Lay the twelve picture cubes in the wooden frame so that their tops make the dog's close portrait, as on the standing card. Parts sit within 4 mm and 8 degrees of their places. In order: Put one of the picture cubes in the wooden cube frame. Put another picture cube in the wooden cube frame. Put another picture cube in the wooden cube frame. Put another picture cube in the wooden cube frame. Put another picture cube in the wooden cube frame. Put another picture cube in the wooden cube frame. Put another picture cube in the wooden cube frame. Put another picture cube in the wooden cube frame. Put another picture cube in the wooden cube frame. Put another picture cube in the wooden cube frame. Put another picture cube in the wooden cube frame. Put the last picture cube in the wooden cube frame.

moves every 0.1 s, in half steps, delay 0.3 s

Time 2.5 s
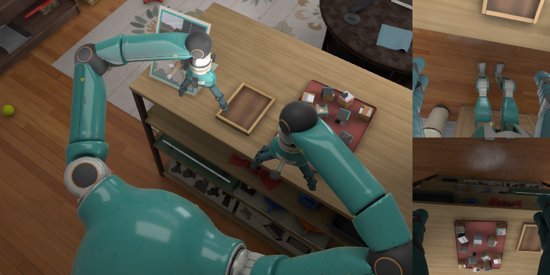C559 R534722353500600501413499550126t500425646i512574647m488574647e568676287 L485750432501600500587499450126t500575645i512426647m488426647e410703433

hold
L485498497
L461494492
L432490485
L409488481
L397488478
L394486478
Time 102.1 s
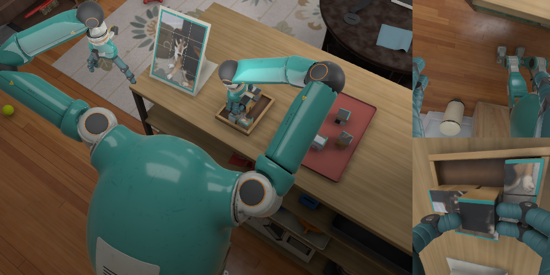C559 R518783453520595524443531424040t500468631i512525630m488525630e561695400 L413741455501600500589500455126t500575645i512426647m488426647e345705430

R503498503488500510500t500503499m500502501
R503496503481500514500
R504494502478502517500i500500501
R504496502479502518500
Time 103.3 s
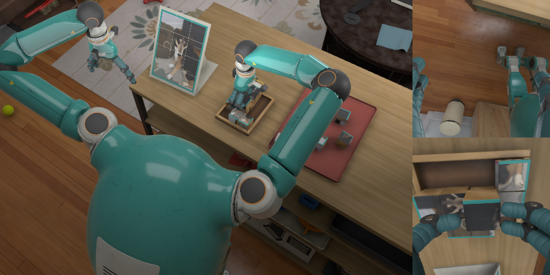C559 R519782454500600500440500420043t500469630i512529631m488529631e566702400 L413741455501600500589500455126t500575645i512426647m488426647e345705430

Ri500495500m500495500
Rt500498499i500499499m500500499
Rt500500499i500498499m500498499
Rt500502498i500497498
R500498500i500497499m500497499
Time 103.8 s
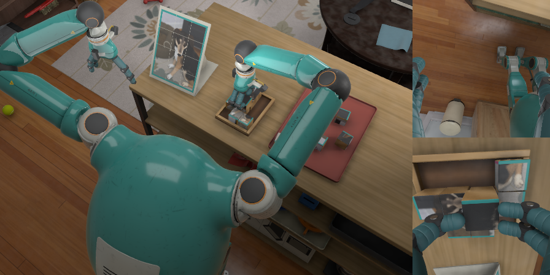C559 R519781454500600500440500420036t500473630i512525631m488526631e566702400 L413741455501600500589500455126t500575645i512426647m488426647e345705430

R500490500t500503499i500497499
R509482495m500497499
R521476484t500503499i500497499
R529484475499502498500t500504498i500496499m500497499
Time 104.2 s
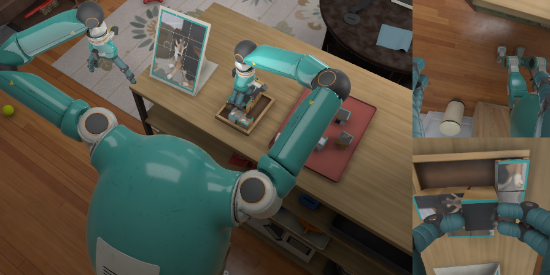C559 R519780454500600500440500420034t500473629i512524630m488524630e566701400 L413741455501600500589500455126t500575645i512426647m488426647e345705430

R530500474t500505498m500496499
R524510479i500495499
Rt500506498m500495499
Ri500494499
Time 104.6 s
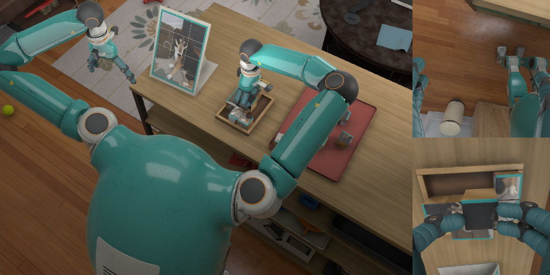C559 R525778449501600500439501421034t500474629i512524630m488524630e571699395 L413741455501600500589500455126t500575645i512426647m488426647e345705430

Ri500494498
R500500500
R502502499e499496498
R502506499500500503500e500496497
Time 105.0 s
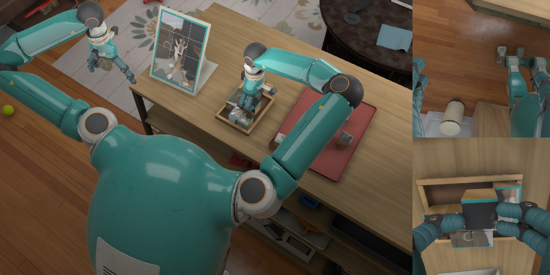C559 R526779448501600500439500421033t500474630i512524631m488524631e572700394 L413741455501600500589500455126t500575645i512426647m488426647e345705430

R502510499e502500499
R503510500e504506499
R502512499
R500512500
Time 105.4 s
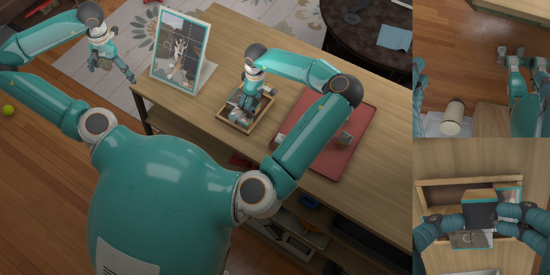C559 R526780448500600500439500421033t500473630i512524631m488524631e572699393 L413741455501600500589500455126t500575645i512426647m488426647e345705430

R498510501
R497510500
R497510500
R497512500
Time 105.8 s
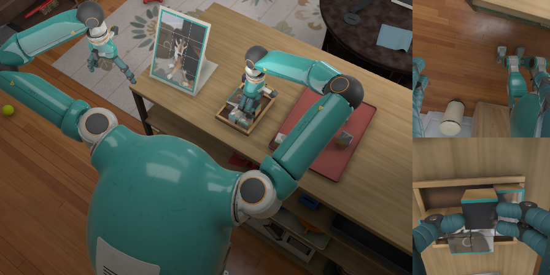C559 R526782448500600500439500421033t500473630i512524631m488524631e572701394 L413741455501600500589500455126t500575645i512426647m488426647e345706430

R497512500
R497510500
R497510500
R498510501
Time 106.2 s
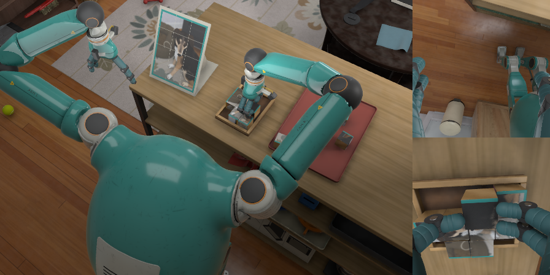C559 R526785448500600500439500421033t500473630i512524631m488524631e572702395 L413741455501600500589500455126t500575645i512426647m488426647e345706430

R500512500
R500512500
R500510500
R500510500
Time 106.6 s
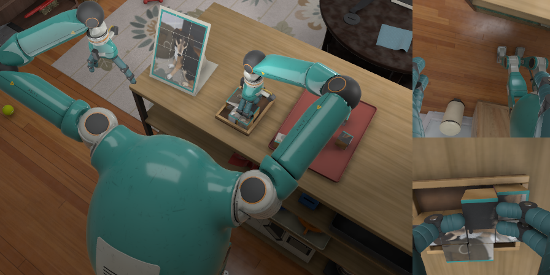C559 R525787448500600500439500421033t500473630i512524631m488524631e572703396 L413741455501600500589500455126t500575645i512426647m488426647e345706430

R500512500
R500510500m500494498
hold
hold
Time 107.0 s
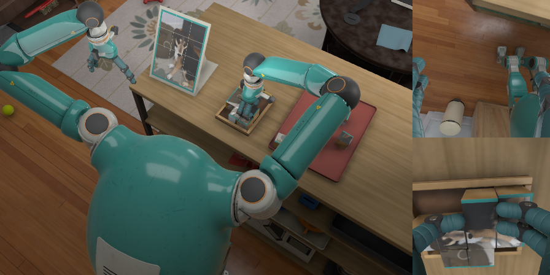C559 R525790448500600500439500421033t500473630i512524631m488524631e572705396 L413741455501600500589500455126t500575645i512426647m488426647e345706430

Rt500506498i500495498m500495498
Rt500502499i500498499m500498499
Rt500499500i500501500m500501500
Rt500498500i500502500m500502500
Rt500496500i500504500m500504500
Ri500505500m500505500
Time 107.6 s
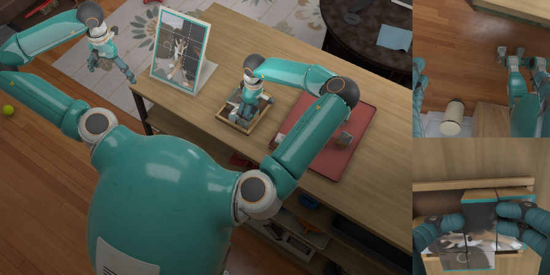C559 R525790448500600500439500421033t500473630i512523631m488524631e572705396 L413741455501600500589500455126t500575645i512426647m488426647e345706430

hold
hold
hold
hold
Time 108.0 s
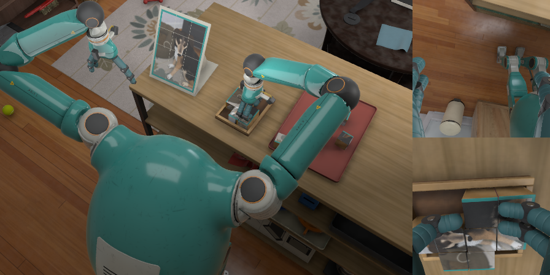C559 R525790448500600500439500421041t500470630i512527631m488528631e572705396 L413741455501600500589500455126t500575645i512426647m488426647e345706430

Rt500501500
R500496500
R502492499
R519486489
R544484475
R571482460
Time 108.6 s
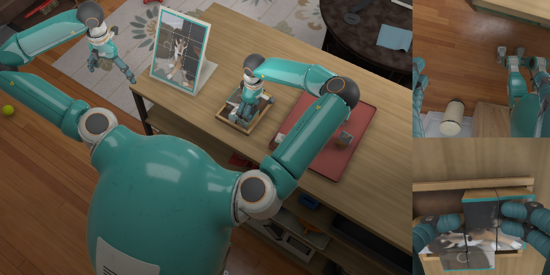C559 R525790448500600500439500421042t500470630i512529631m488529631e572705396 L413741455501600500589500455126t500575645i512426647m488426647e345706430

R592482447e557486416
R602486441e558492405
R602490441e552498402
R602498441498498501500e544506404
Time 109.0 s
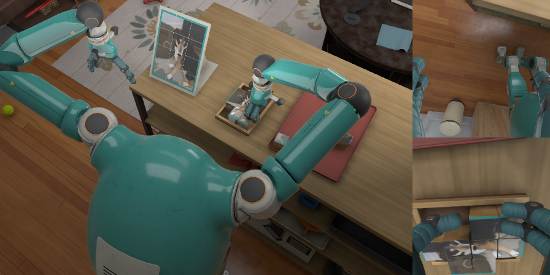C559 R537786441500600500439500421042t500470630i512529631m488529631e582702383 L413741455501600500589500455126t500575645i512426647m488426647e345706430

R601502442e537510405
R601510442e529514409
R599514443e520512416
R583516452
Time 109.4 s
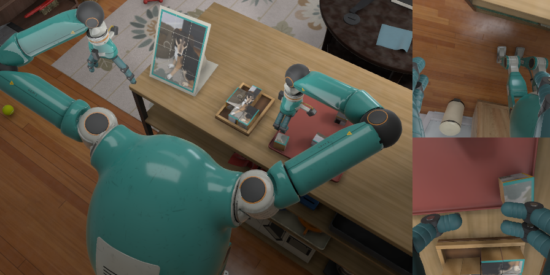C559 R560785427499600500440500420042t500470630i512529631m488529631e592703361 L413741455501600500589500455126t500575645i512426647m488426647e345705430

R559514467
R532510482
hold
hold
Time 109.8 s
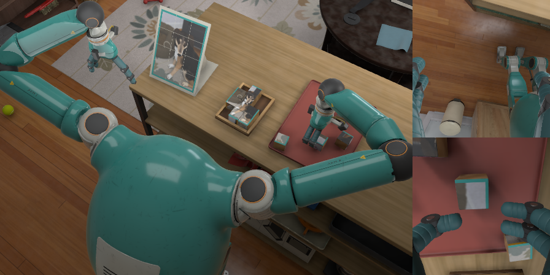C559 R580788415499600500440500420042t500470630i512529631m488529631e595706346 L413741455501600500589500455126t500575645i512426647m488426647e345706430

hold
R496502511
R493502522
R494504518
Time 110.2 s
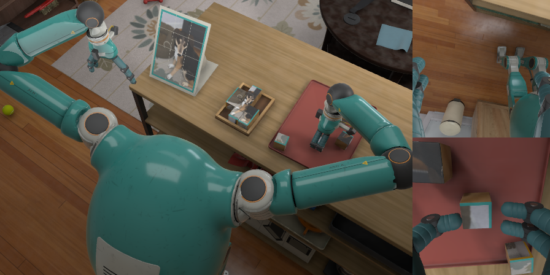C559 R582788414500600500440500420042t500470630i512529631m488529631e595706345 L413741455501600500589500455126t500575645i512426647m488426647e345706430

R500504506
R502510499
R499516498
R500518500
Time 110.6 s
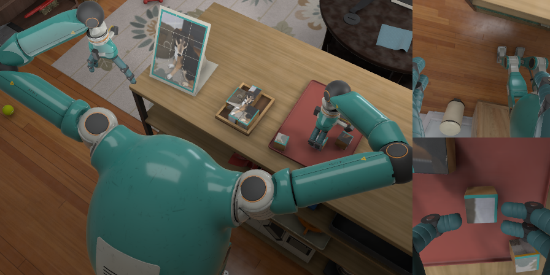C559 R581789417500600499440499420042t500470630i512529631m488529631e595706348 L413741455501600500589500455126t500575645i512426647m488426647e345706430

R500514500
hold
R500502500
hold
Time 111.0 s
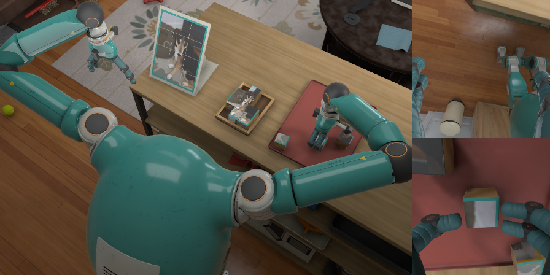C559 R582793417500600500440500420042t500470630i512529631m488529631e595707349 L413741455501600500589500455126t500575645i512426647m488426647e345706430

hold
Rt500504500i500496500m500496500
Rt500505500i500495500m500495500
Ri500495500m500495500
Rt500499500i500499500m500498500
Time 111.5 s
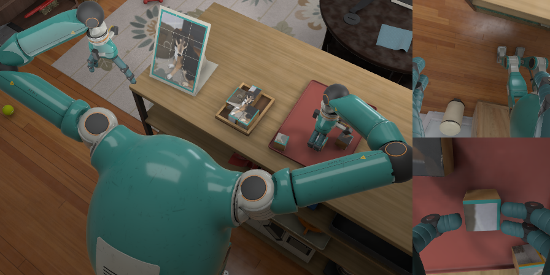C559 R582793417500600500440500420041t500471630i512529631m488529631e595708349 L413741455501600500589500455126t500575645i512426647m488426647e345706430

Rt500500499i500498499m500499499
Rt500502498i500497498m500498498
R500500500i500498499m500498499
R500492500t500503499i500497500m500498500
R497486503500498500500i500498500m500498500
R488482513500482500500t500503499i500497499m500497499
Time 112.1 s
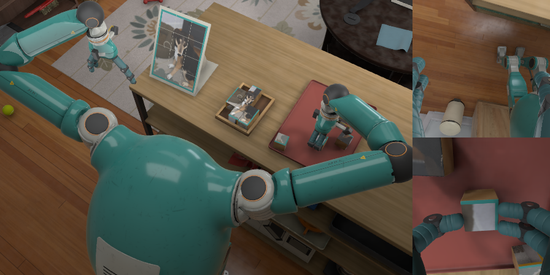C559 R582793417500600500440500420035t500473629i512525630m488525630e595708349 L413741455501600500589500455126t500575645i512426647m488426647e345706430

R474478525500460500500t500504499i500496499m500496499
R462478538500440500500
R451480548500426500500t500505498i500495498m500495499e486488554
R447482551500418500500t500506498e483488560
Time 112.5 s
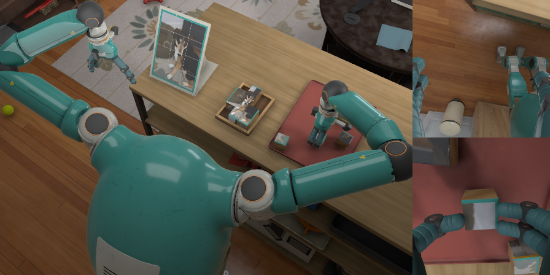C559 R579789420500600500452500412034t500474629i512524631m488524630e595707351 L413741455501600500589500455126t500575645i512426647m488426647e345706430

R445482553500418500500t500507497i500494498m500495498e481494561
R445482553500418500500e480498560
R447484551501418502500e477500559
R447484551501418502500e473498560
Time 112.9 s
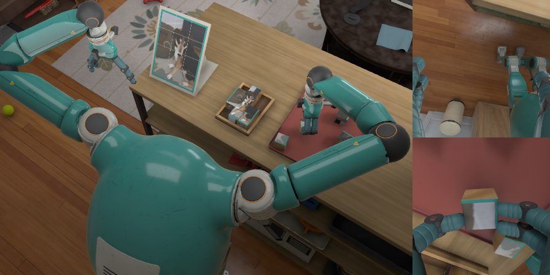C559 R567785431500600500510500401033t500474630i512524631m488524631e591705364 L413741455501600500589500455126t500575645i512426647m488426647e345705430

R448486553500418500500
R446486554500418500500
R445490553501418502500
R445490553501418502500
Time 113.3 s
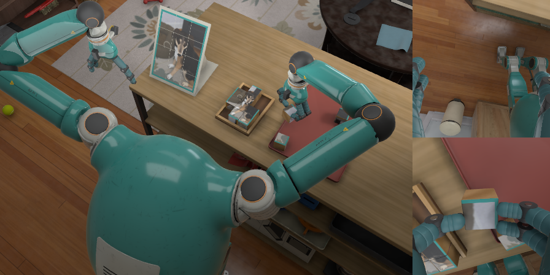C559 R556781443500600500567500425033t500474630i512524631m488524631e586705378 L413741455500600500589500455126t500575645i512426647m488426647e345705430

R447490551500418500500e458504558
R447490551500418500500
R446490554500418500500
R448492553500418500500
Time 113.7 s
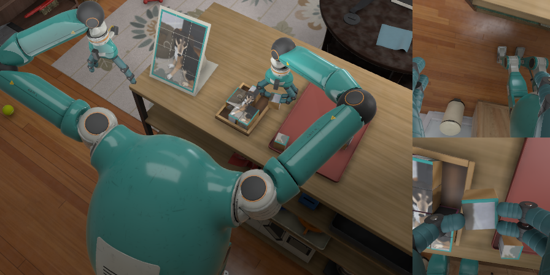C559 R542779456500600500599500487033t500474630i512524631m488524631e578706391 L413741455500600500589500455126t500575645i512426647m488426647e345705430

R447494551501418502500
R445496553501418502500
R447500551502420499500e441512545
R459506541502436499500e452510533
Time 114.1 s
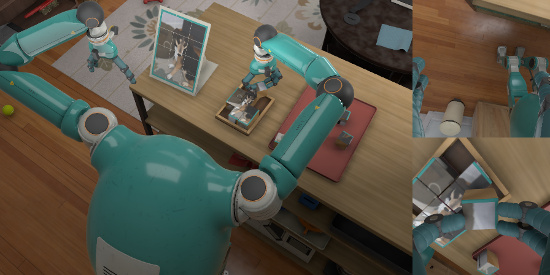C559 R532777467500600500592500540033t500474630i512524631m488524631e567710402 L413741455500600500589500455126t500575645i512426647m488426647e345705430

R471510528501456502500
R488510513501478502500
hold
R500498500
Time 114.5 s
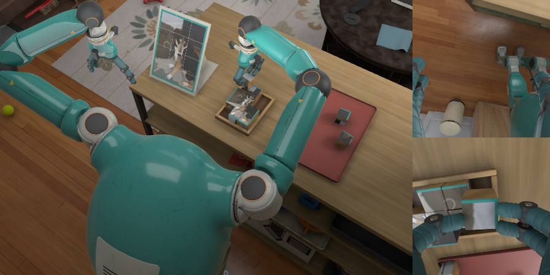C559 R522779476500600500561500579033t500474630i512524631m488524631e557713410 L413741455501600500589500455126t500575645i512426647m488426647e345705430

R500498500500500500500
hold
hold
R500502500
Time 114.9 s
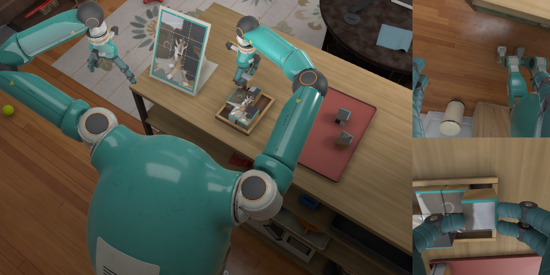C559 R522779476500600501560500580033t500474630i512524631m488524631e557713410 L413741455501600500589500455126t500575645i512426647m488426647e345705430

R501504502
R504508502501502502500
R504510502
R503510500
R500512500502500499500
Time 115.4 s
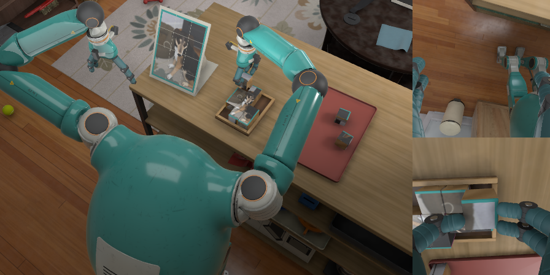C559 R522779477500600501560500580033t500474630i512524631m488524631e557714410 L413741455501600500589500455126t500575645i512426647m488426647e345705430

R500512500
R500510500
R500510497
R499510496
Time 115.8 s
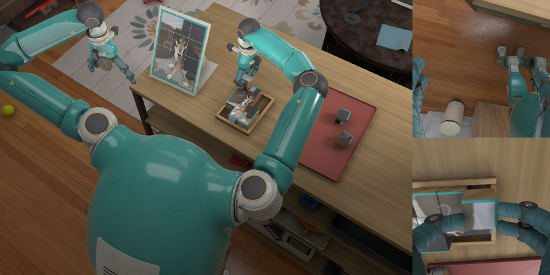C559 R523782477500600502561499579033t500474630i512524631m488524631e557715410 L413741455501600500589500455126t500575645i512426647m488426647e345705430

R500508494
R500508494
R500510494
R500512494
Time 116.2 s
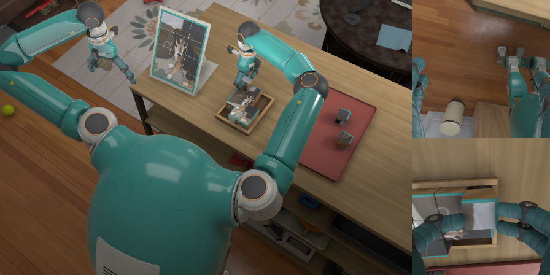C559 R523784476500600502561499579033t500474630i512524631m488524631e558716410 L413741455501600500589500455126t500575645i512426647m488426647e345705430

R500512497
R499510498
R499510498
R499512498
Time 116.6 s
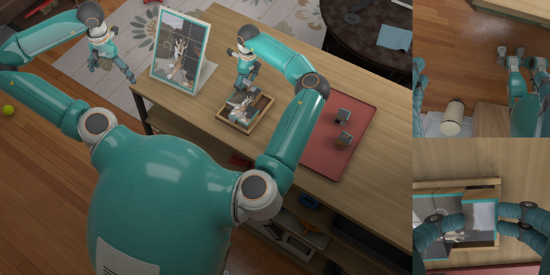C559 R523786475500600502561499579033t500474630i512524631m488524631e559717410 L413741455501600500589500455126t500575645i512426647m488426647e345705430

R500512500
R501510502
R500510503
R498508504
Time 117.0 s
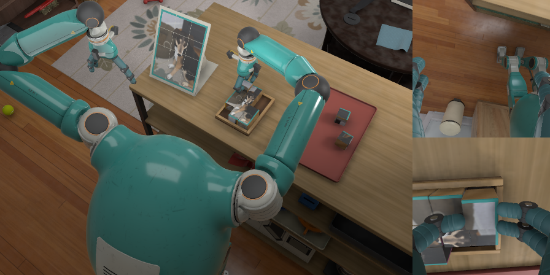C559 R523789475500600502561499579033t500474630i512524631m488524631e559718410 L413741455501600500589500455126t500575645i512426647m488426647e345705430

hold
hold
hold
Rt500504499i500497499m500497499
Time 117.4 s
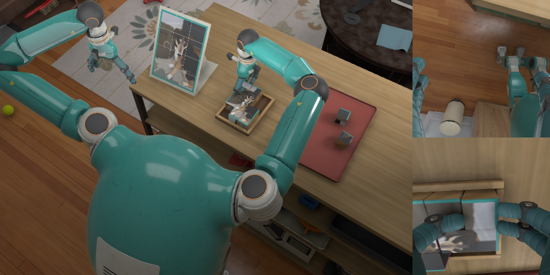C559 R523791476500600502561499579033t500474630i512524631m488524631e558719411 L413741455501600500589500455126t500575645i512426647m488426647e345705430

Rt500501500i500499500m500499500
Rt500499500i500501500m500501500
Rt500497500i500503500m500503500
Rt500495500i500505500m500505500
Rt500497500
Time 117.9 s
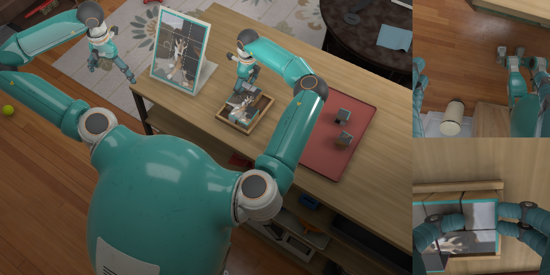C559 R523791476500600502561499579034t500473630i512524631m488524631e558719410 L413741455501600500589500455126t500575645i512426647m488426647e345705430

hold
hold
hold
hold
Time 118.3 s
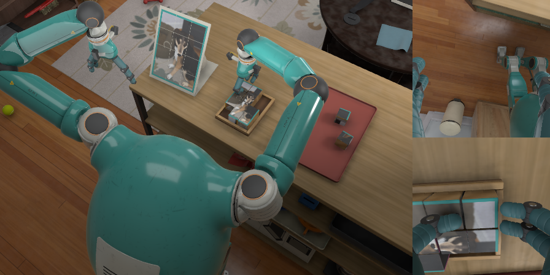C559 R523791476500600502561499579042t500470630i512529631m488529631e558719410 L413741455501600500589500455126t500575645i512426647m488426647e345705430

R500498500
R500494500
R510488494
R531484478
R554484461498502501500
R575486446498504501500
R587490438e573480434
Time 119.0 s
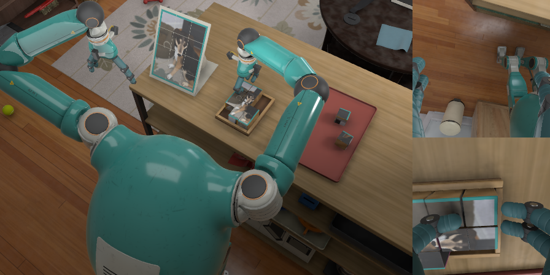C559 R524789474500600502561499579042t500470630i512529631m488529631e562718408 L413741455501600500589500455126t500575645i512426647m488426647e345705430

R590490436500502500500e571480426
R588490434497504500500e564484424
R590492436
R590496436497502500500
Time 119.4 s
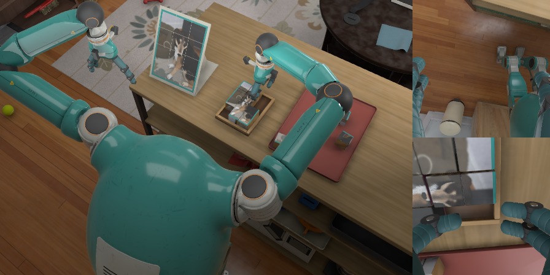C559 R541786462500600502562499578042t500470630i512529631m488529631e577714394 L413741455501600500589500455126t500575645i512426647m488426647e345705430

R590496436
R588498437500504500500
R590502438
R591504437497502500500e525496425
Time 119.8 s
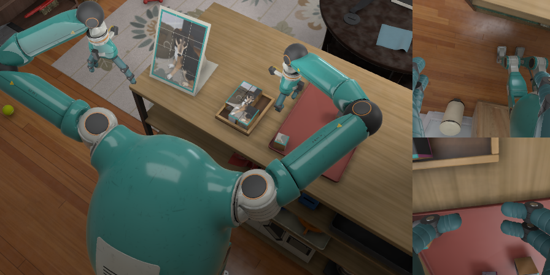C559 R561784447500600501564499577042t500470630i512529631m488529631e589713376 L413741455501600500589500455126t500575645i512426647m488426647e345705430

R590506436497502500500e519494428
R588508437500504500500e516500430
R588510437e512500431
R581510443499502498500
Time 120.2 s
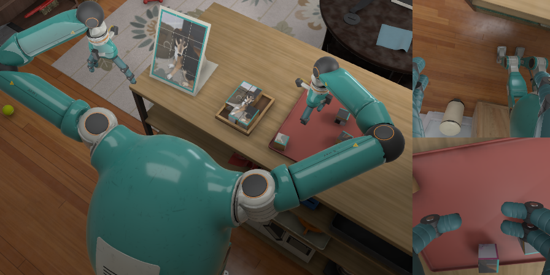C559 R581785433500600500565500576042t500470630i512529631m488529631e595712359 L413741455501600500589500455126t500575645i512426647m488426647e345705430

R561512458497502500500
R537508476
R515504490
hold
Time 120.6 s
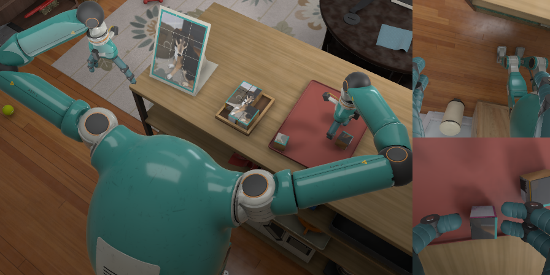C559 R599787419500600500567500574042t500470630i512529631m488529631e597712346 L413741455501600500589500455126t500575645i512426647m488426647e345706430

hold
hold
hold
hold
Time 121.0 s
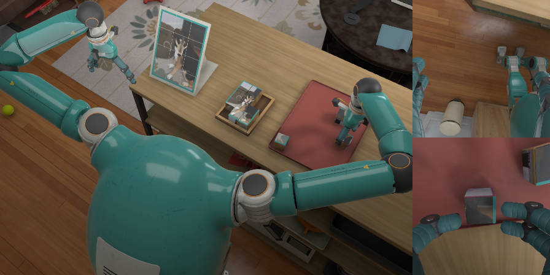C559 R602788417500600499567500574042t500470630i512529631m488529631e597713345 L413741455501600500589500455126t500575645i512426647m488426647e345706430

R503502497
R503506495503502500500
R503516495
R502522499500500500500
R500520500
R500514500
